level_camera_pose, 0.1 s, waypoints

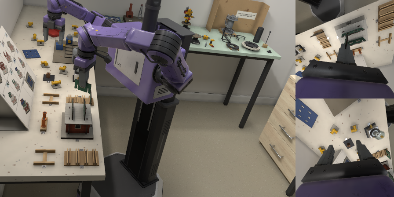R -355 685 1507, 0 100 0, 99 0 -15, 70. L -137 667 1111, 0 100 0, -32 0 -95, 3. Base. Camera 863, 10 53 84, 98 -19 0
R411671627500600500599500485070 L466667528500600500468500405003 B500500500

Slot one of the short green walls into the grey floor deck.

R411671627501600500599499485070 L465665520500600500486500401000
